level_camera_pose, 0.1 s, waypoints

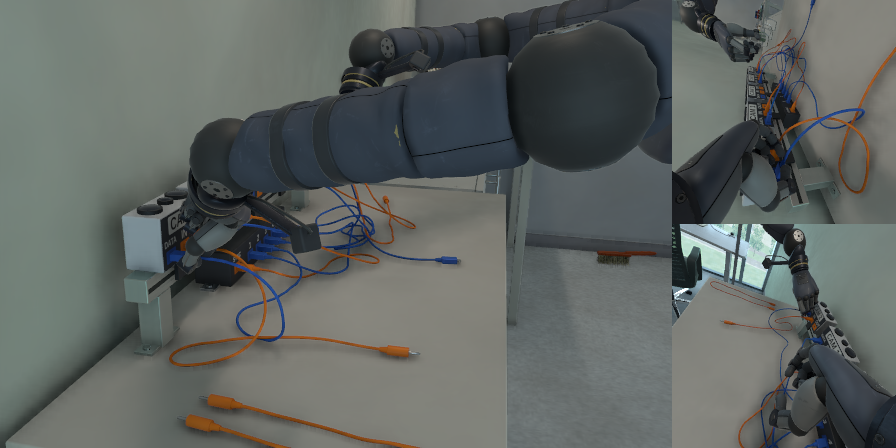R 27 252 975, 12 99 -12, -63 -1 -78, 16, tips 17 25 106, 17 68 107, 7 44 74, -10 40 66, -21 39 60. L -166 287 733, -56 80 22, -27 7 -96, 5, tips 18 -33 107, 18 -61 108, 7 -44 71, -10 -40 64, -21 -39 58. Base. Camera 397, 0 31 95, 100 -1 0
R507563494512599488437499422016t500500500i500500500m500500500r500500500l500500500 L459572433444580522473507404005t500500500i500500500m500500500r500500500l500500500 B500500500

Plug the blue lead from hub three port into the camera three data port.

Rm500500499 L458572433443579522474507404007t500500499i499498500m499500503r500500501l500500501
